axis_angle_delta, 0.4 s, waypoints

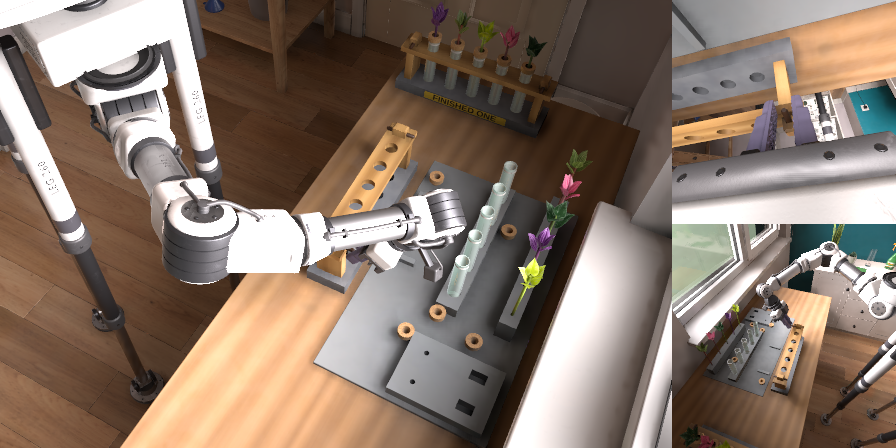R 576 213 901, -52 -25 -82, 44 -90 0, 19. Base. Camera 1083 -234 1880, -47 37 -80, 60 80 1

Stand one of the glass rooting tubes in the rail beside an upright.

position: 1.1 -0.9 0.0; rotation: -0.38 -0.59 -0.71 0.1
base: 0.0 0.0 0.0
